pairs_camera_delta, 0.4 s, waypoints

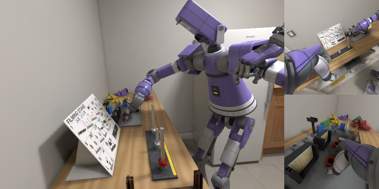R -127 183 1178, -37 91 18, -12 -24 96, 26, tips 15 18 124, 15 75 126, 6 43 74, -10 41 65. L 388 -51 574, 8 87 49, 100 -5 -7, 29, tips 15 -16 124, 15 -78 125, 7 -43 74, -10 -40 66. Base. Camera 1283, -6 -97 -25

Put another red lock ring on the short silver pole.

R: position x=+0 y=+0 z=+0 grip=-20 thumb thumb_x=+1 thumb_y=+12 thumb_z=-2 index index_x=+1 index_y=-13 index_z=-3 middle middle_x=+0 middle_y=+0 middle_z=-1 ring ring_x=+0 ring_y=+0 ring_z=+0 | L: grip=+1 thumb thumb_x=-1 thumb_y=+1 thumb_z=+0 index index_x=+0 index_y=+0 index_z=+0 middle middle_x=+0 middle_y=+0 middle_z=-1 ring ring_x=+0 ring_y=+0 ring_z=-1 | base forward=+0 left=+0 turn_left=+0.0
